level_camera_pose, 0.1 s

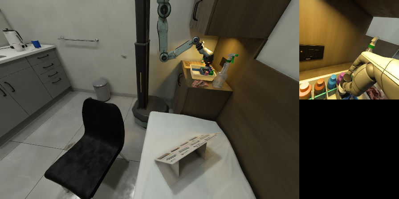R 628 395 1148, 35 94 5, 55 -16 -82, 14, tips 19 31 149, 21 75 151, 9 54 76, -13 52 67. Base. Camera 1375, 2 62 78, 100 -3 0
R657599537535594505555484418014t500500500i500500500m500500500r500500500 B500500500

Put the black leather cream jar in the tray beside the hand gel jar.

R657601532535593504555482419000t502516496i502484495
